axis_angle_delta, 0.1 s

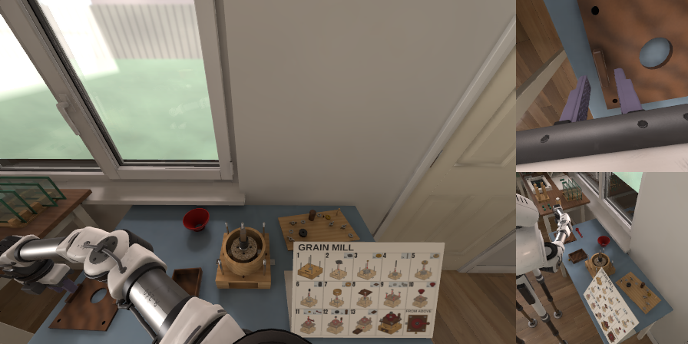R 381 680 62, 0 0 -100, 15 -99 0, 32. Base. Camera 256 16 722, 79 15 -60, 18 -98 0

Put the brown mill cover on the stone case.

position: 0.1 0.0 -1.6
base: 0.0 0.0 0.0
